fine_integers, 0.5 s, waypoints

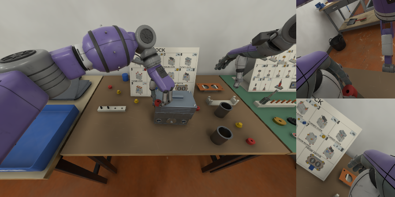R 536 -318 1043, 0 0 -100, 100 0 0, 96, tips 15 -20 119, 21 113 120, 4 114 121, -12 115 117. L 457 -43 974, -2 2 -100, 71 70 0, 18, tips 19 -28 124, 23 -63 125, 5 -59 124, -10 -43 56. Base. Head 0 45. Camera 183 1 1264, 71 0 -71, 0 -100 0
53606,-31805,104320,-22230,-22169,73,9600,1491,-1985,11911,2085,11302,12005,397,11374,12125,-1223,11460,11739,45669,-4272,97437,-11955,-28724,-152,1806,1945,-2808,12445,2285,-6295,12547,490,-5935,12437,-1006,-4275,5562,0,0,0,0,7847

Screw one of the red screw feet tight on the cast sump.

53569,-31855,104323,-22228,-22166,61,9600,1499,-1909,11900,2104,11299,11944,397,11284,12137,-1229,11457,11744,45391,-4377,97432,-16430,-26427,-369,308,1141,-5303,11544,2098,-4810,12023,596,-5334,12135,-1003,-4250,5598,-1,0,-1,0,7830
